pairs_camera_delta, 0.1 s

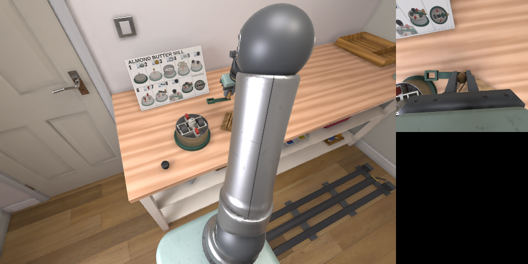R 140 -177 785, -11 33 94, 95 -24 19, 20. Camera 628, 0 -64 -77

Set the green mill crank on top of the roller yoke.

position x=-32 y=+12 z=-41 rotation rx=-0.2 ry=-2.9 rz=-2.7 grip=-20
